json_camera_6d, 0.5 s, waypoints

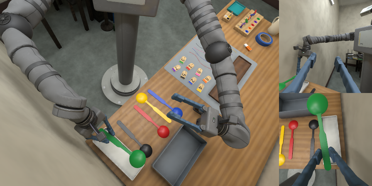R -132 181 628, 29 58 76, -58 74 -35, 20. L 123 46 526, -91 -42 -6, 33 -79 52, 60. Camera 787, 9 -38 -92
{"right": {"position": [-0.132, 0.181, 0.628], "rotation": [0.766, 0.342, -0.545, -0.576, 0.741, -0.345], "gripper": 0.020}, "left": {"position": [0.123, 0.046, 0.526], "rotation": [0.264, -0.450, -0.853, 0.327, -0.790, 0.518], "gripper": 0.060}}

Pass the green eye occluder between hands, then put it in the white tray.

{"right": {"position": [-0.147, 0.222, 0.672], "rotation": [0.763, 0.559, -0.324, -0.645, 0.680, -0.348], "gripper": 0.000}, "left": {"position": [0.123, 0.046, 0.526], "rotation": [0.264, -0.448, -0.854, 0.327, -0.791, 0.517], "gripper": 0.060}}
